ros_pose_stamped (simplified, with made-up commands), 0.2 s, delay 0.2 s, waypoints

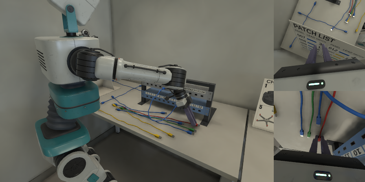R 588 -358 26, 19 -47 -86, 93 37 0, 13. L 414 525 269, 24 -24 -94, -70 -71 0, 23. Base. Camera -152 -754 530, 58 73 -36, 78 -62 0
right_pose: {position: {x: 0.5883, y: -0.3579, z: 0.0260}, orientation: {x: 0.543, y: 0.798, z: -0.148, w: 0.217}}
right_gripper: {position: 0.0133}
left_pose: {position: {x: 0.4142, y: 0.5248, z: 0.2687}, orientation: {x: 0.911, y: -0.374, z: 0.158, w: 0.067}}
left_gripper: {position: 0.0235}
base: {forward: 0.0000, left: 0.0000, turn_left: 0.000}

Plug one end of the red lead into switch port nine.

right_pose: {position: {x: 0.5867, y: -0.3438, z: 0.0960}, orientation: {x: 0.417, y: 0.871, z: -0.111, w: 0.234}}
right_gripper: {position: 0.0003}
left_pose: {position: {x: 0.4142, y: 0.5246, z: 0.2697}, orientation: {x: 0.911, y: -0.374, z: 0.159, w: 0.067}}
base: {forward: 0.0003, left: 0.0000, turn_left: 0.001}
